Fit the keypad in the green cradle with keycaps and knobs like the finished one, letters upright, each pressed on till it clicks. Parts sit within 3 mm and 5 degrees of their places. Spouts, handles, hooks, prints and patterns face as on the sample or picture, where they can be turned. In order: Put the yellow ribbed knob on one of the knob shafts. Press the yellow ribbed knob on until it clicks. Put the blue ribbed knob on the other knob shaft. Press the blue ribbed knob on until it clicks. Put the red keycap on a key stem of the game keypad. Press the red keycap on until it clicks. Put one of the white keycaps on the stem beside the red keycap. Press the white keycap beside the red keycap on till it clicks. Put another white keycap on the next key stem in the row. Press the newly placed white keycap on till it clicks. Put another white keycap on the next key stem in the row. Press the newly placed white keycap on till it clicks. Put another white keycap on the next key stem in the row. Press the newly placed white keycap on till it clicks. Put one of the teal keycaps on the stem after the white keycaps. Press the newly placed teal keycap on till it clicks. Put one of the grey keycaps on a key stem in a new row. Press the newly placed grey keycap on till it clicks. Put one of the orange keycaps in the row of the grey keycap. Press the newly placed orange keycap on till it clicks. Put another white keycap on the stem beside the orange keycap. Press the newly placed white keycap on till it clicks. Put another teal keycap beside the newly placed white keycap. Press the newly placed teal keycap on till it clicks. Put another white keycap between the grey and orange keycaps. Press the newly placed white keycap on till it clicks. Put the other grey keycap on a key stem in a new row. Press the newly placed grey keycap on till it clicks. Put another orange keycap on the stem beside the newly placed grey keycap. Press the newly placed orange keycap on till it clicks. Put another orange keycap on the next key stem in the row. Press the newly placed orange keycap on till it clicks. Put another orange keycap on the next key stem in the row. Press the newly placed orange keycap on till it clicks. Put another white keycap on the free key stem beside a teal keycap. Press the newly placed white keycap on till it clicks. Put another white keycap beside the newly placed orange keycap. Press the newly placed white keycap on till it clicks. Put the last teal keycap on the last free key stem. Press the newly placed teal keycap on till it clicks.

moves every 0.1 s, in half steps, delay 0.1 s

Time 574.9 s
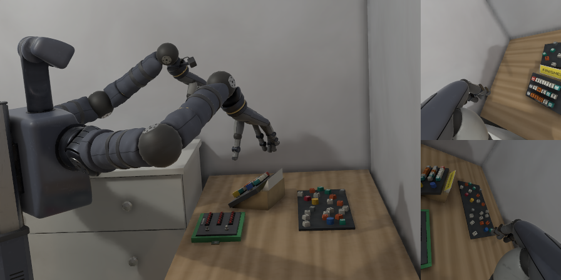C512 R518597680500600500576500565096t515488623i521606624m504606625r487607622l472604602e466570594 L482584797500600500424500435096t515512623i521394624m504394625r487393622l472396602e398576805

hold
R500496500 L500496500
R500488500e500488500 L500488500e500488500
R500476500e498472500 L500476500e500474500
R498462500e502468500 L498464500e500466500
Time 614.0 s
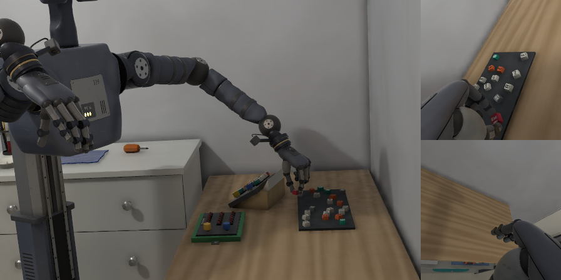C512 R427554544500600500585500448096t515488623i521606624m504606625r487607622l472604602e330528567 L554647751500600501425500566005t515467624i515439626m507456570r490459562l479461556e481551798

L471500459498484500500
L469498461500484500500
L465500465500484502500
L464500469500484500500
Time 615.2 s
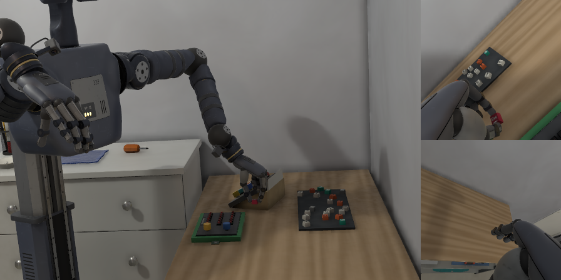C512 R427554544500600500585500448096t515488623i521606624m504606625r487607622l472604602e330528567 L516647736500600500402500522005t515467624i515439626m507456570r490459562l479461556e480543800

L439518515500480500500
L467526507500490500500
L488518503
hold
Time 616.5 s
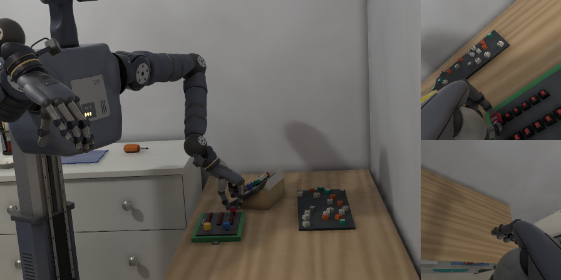C512 R427554544500600500585500448096t515488623i521606624m504606625r487607622l472604602e330528567 L504654739500600500401500510005t515468624i515440626m507456570r490459562l479461556e478550800

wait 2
Lt500496499m500500499
Lt500498500i500502500
Lt500501500i500499500m500500501
Lt500502500i500498500m500500501
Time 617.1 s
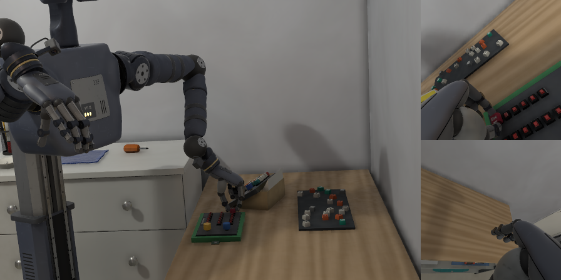C512 R427554544500600500585500448096t515488623i521606624m504606625r487607622l472604602e330528567 L504654739500600500401501510005t515468625i515439626m507456569r490459562l479461556e478550800

Lt500503500i500497500
L500498500t500504500i499496500
L502490500t500509500i499491500m500500501r500500501l500500501
L504480500t500507500m500500502r500500502l500500502
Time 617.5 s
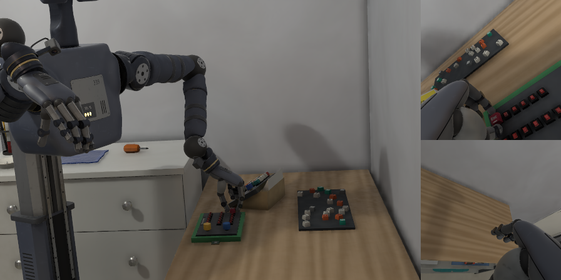C512 R427554544500600500585500448096t515488623i521606624m504606625r487607622l472604602e330528567 L504654739500600500401500510011t515472625i515435626m507456571r490459562l479461556e479549800

L516480499498500504500
L528484498496500506500m499500502r500500502l500500502
L534494501494500505500
L530504501494500503500m500500502r500501501
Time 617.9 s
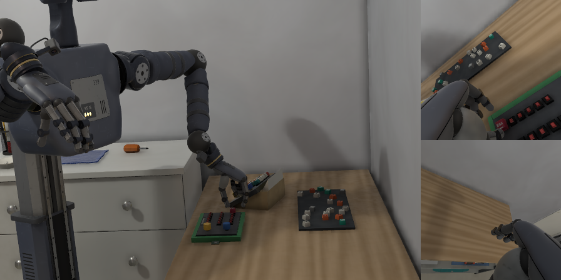C512 R427554544500600500585500448096t515488623i521606624m504606625r487607622l472604602e330528567 L508650739498600497401498510020t515478625i515429626m506456573r490459565l478461559e480545800

L518512502496500502500r500501501l501500501
L504516500
L498518502
L498524504
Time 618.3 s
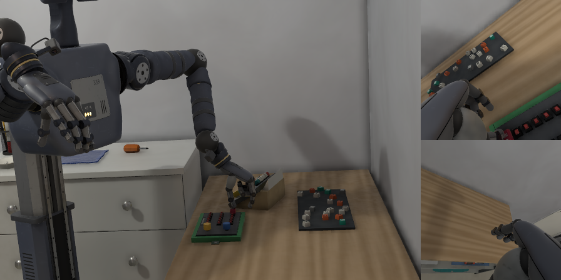C512 R427554544500600500585500448096t515488623i521606624m504606625r487607622l472604602e330528567 L511652739496600495401497510021t515478624i515428626m507456574r490460566l479461560e479546800

L498530506
L497536508
L497536508
Lt501501501
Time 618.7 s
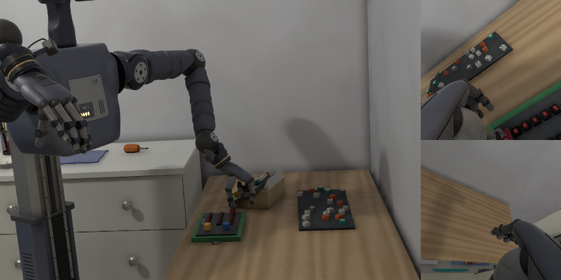C512 R426555543500600500585500448096t515488623i521606624m504606625r487607622l472604602e330528567 L511652739495600494401496511020t515477623i515428626m507456574r490460566l479461560e479546800

hold
Lt500502502
L499532506t500500502i500506500
L499514506t500499501
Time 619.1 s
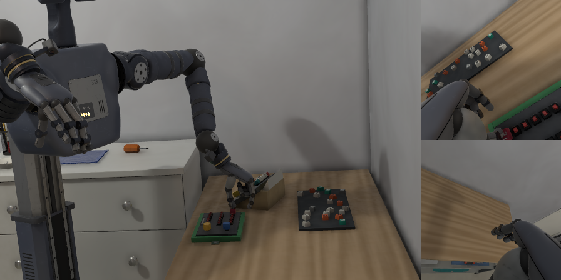C512 R426555543500600500585500448096t515488623i521606624m504606625r487607622l472604602e330528567 L511652739495600495401495511019t515477624i515430626m507456574r490460566l479461560e480546800

L504494504502496496500t500498501
L527476494500484496500t499497500
L552464484501470494500t499500500i500502499
L576474480502454496500t500497499i501505498m500500498r500500499l500500499
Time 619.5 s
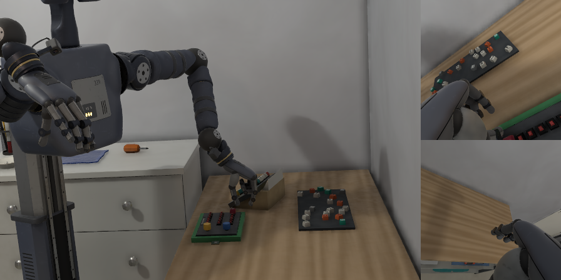C512 R428554544500600500585500448096t515488623i521606624m504606625r487607622l472604602e330528567 L517648738497600495400497499014t515474624i515435626m507456574r490460566l479461560e480546800

L596490482504440498500t500498500i500500499m499500500r499500500l500501500e495610486
L605500495504434498500i500498500l500501500e496626472
L605504511504434500500m500500501r500500501e506614456
L604502525502436498500i500499501
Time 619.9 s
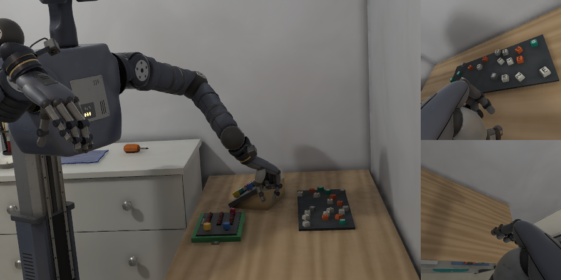C512 R427554544500600500585500448096t515488623i521606624m504606625r487607622l472604602e330528567 L539647737499600496412498453012t515472624i515435625m506456574r490460566l479462560e480569794

L599500534502436498500l500499500
L597498544504438498500
L596498550504438500500
L596500552504438500500
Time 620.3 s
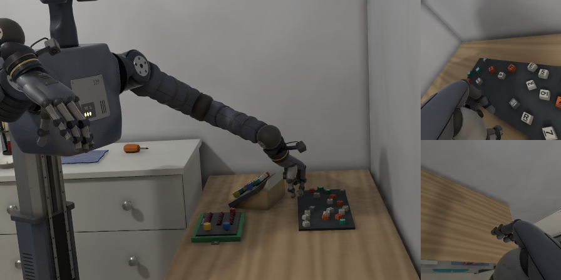C512 R427554544500600500585500448096t515488623i521606624m504606625r487607622l472604602e330528567 L560647746500600498443498418012t515472624i515435626m506456574r490460566l478461560e486583780

L596502552504440498500
L583504545504450498500
L567508538504458498500
L555512533504464498500
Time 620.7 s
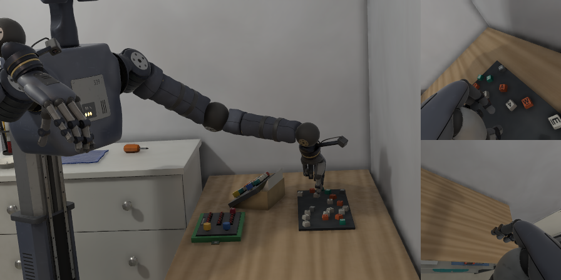C512 R428554544500600500585500448096t515488623i521606624m504606625r487607622l472604602e330528567 L576648754499600499475498403012t515472624i515435626m506456574r490460566l478461560e495586765

L538524523502476498500
L521532514502488498500
L509522509
hold
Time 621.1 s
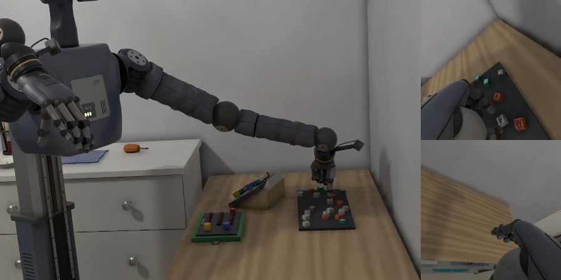C512 R427554544500600500585500448096t515488623i521606624m504606625r487607622l472604602e330528567 L583653757499600499490499400012t515472624i515435626m506456574r490460566l478461560e503584748

hold
hold
hold
L500502500
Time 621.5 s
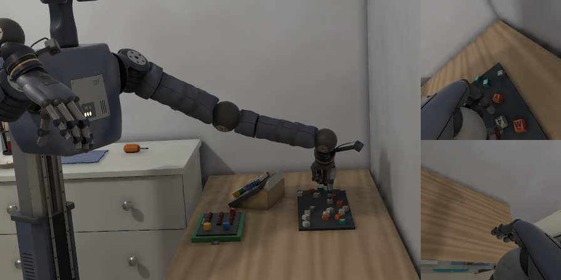C512 R427554544500600500585500448096t515488623i521606624m504606625r487607622l472604602e330528567 L583653758500600500490500400012t515472624i515435626m506456574r490460566l478461560e503584747

L500512500
L500520500
L500522500
L500520500
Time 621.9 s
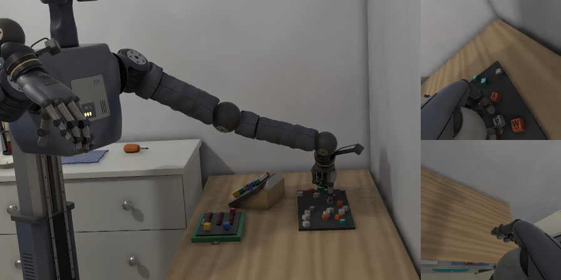C512 R427554544500600500585500448096t515488623i521606624m504606625r487607622l472604602e330528567 L583657758500600500490500400012t515472624i515435626m506456574r490460566l478461560e504584744

L500512500
hold
hold
hold
Lt500495500i500506500
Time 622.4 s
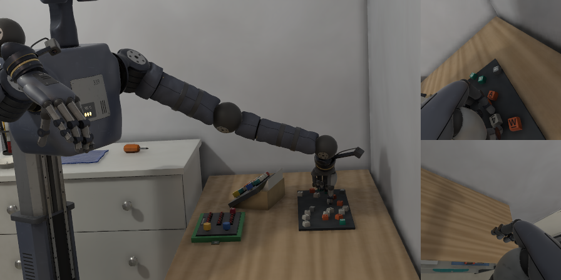C512 R427554544500600500585500448096t515488623i521606624m504606625r487607622l472604602e330528567 L583658758500600500490500400012t515472624i515435626m506456574r490460566l478461560e504584743

hold
Li501506500
Lt500501500
Lt500497499i501505498m500500498r500500499l501500499
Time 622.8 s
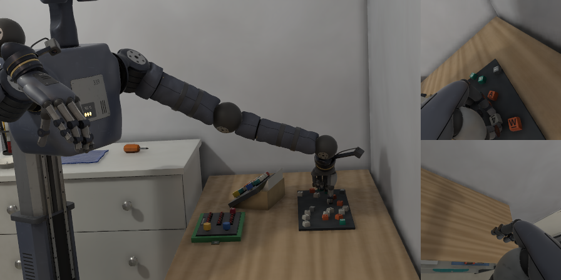C512 R427554544500600500585500448096t515488623i521606624m504606625r487607622l472604602e330528567 L583658758500600500490500400006t515469625i516440626m506456574r490460566l478461560e504584743

Lm500500497r500500497l501500498
L500490500t500494499i500504499m500500497l500500497
L500468500m500500497r500500497
L494456499500510500500t501495499r500499498
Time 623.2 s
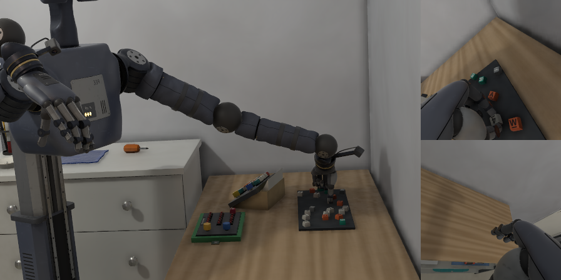C512 R427554544500600500585500448096t515488623i521606624m504606625r487607622l472604602e330528567 L583655758500600500490500401005t515468624i516440626m507456571r490460563l479461557e504584746

L483460493500528500500l500500499
L475466490500542500500e462504595
L471472486500554500500
L460484479500574500500
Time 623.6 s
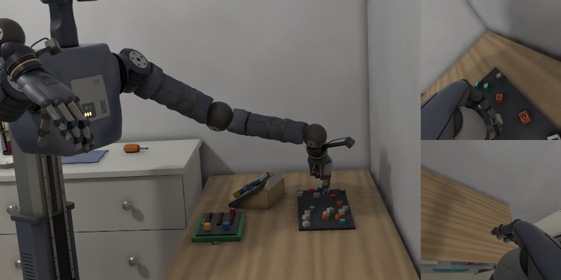C512 R427554544500600500585500448096t515488623i521606624m504606625r487607622l472604602e330528567 L579647756500600501462501408005t515468624i516441626m507456570r490459562l478461556e496585765

L448496470498592502500
L443500467498602502500
L441500467498604500500e458418597
L441500467498606500500
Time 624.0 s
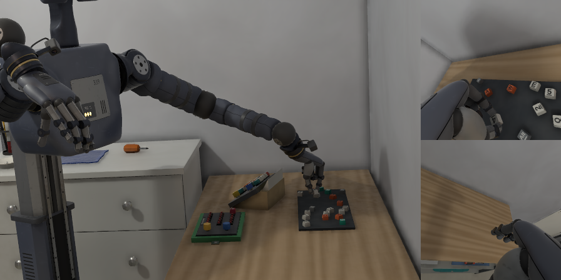C512 R427554544500600500585500448096t515488623i521606624m504606625r487607622l472604602e330528567 L567647749501600501410501456005t515468624i516441626m507456570r490459562l478461556e485574788

L443500467498606502500
L443500467498606502500
L446498469498598502500
L462498479498574500500
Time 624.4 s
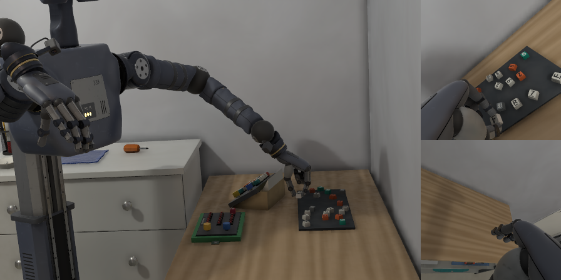C512 R427554544500600500585500448096t515488623i521606624m504606625r487607622l472604602e330528567 L553647742499600501405499532005t515468624i516441626m507456570r490459562l478461556e481556797

L475498486498552500500
L479500488498544500500
L479500488498542500500
L479500488498542500500
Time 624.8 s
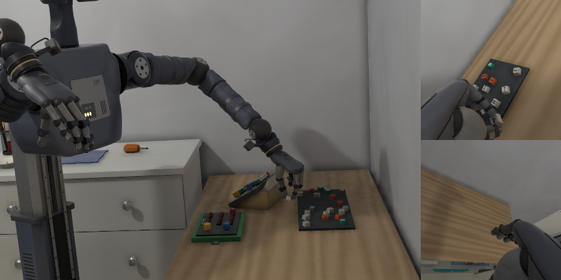C512 R427554544500600500585500448096t515488623i521606624m504606625r487607622l472604602e330528567 L548647740500600500423500563005t515468624i516441626m507456570r490459562l478461556e482552798

L477498488500542500500
L477500490500544500500
L477500488500544500500
L475500486498544500500
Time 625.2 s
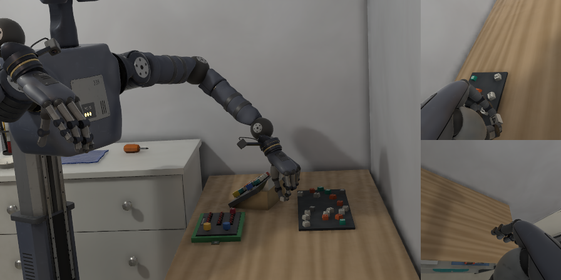C512 R427554544500600500585500448096t515488623i521606624m504606625r487607622l472604602e330528567 L543647737500600501446500584005t515468624i516441626m507456570r490459562l478461556e482552798

L469500487500554500500
L455500486500576500500
L445500485500594500500
L439500489500602502500
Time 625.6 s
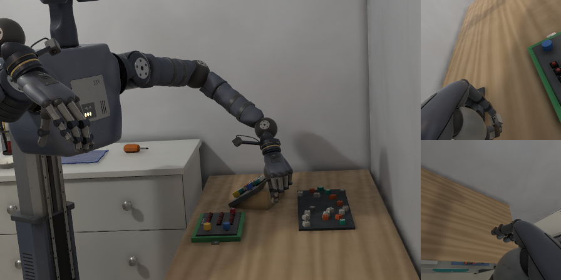C512 R427554544500600500585500448096t515488623i521606624m504606625r487607622l472604602e330528567 L534647734500600500497500600005t515468624i516441626m507456570r490459562l478461556e482557797

L436500495500604502500
L436500499500606500500
L436500503500606500500
L433500504502606500500
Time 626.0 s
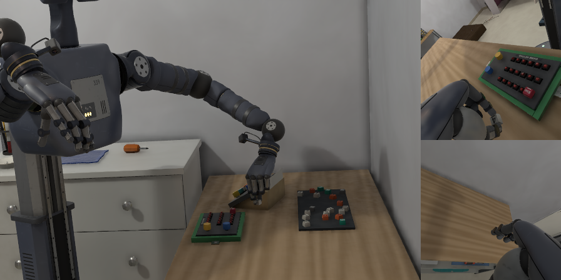C512 R427554544500600500585500448096t515488623i521606624m504606625r487607622l472604602e330528567 L521647734500600499561500579005t515468624i516441626m507456570r490459562l478461556e483563794

L436500503502606500500
L436500503502604500500
L444506503502590500500
L462520503502562500500
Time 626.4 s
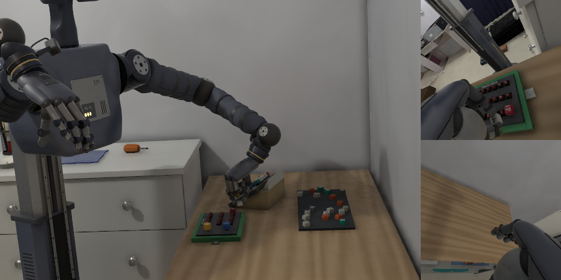C512 R427554544500600500585500448096t515488623i521606624m504606625r487607622l472604602e330528567 L507647734500600499599500514005t515468624i516441626m507456570r490459562l478461556e486569789

L480526500502536500500
hold
L500504500
hold
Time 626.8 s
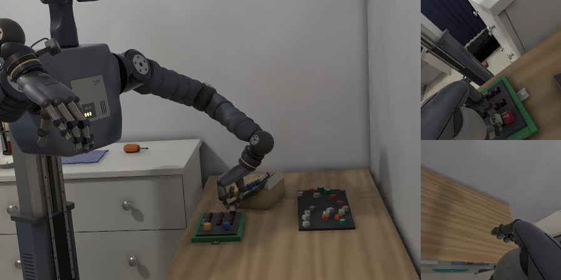C512 R427554544500600500585500448096t515488623i521606624m504606625r487607622l472604602e330528567 L503651734500600500600500491005t515468624i516441626m507456570r490459562l478461556e487573786

L500500500500500500500
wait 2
L498502500500502500500
L496504498500504500500
L498508498
L500510500e504500496
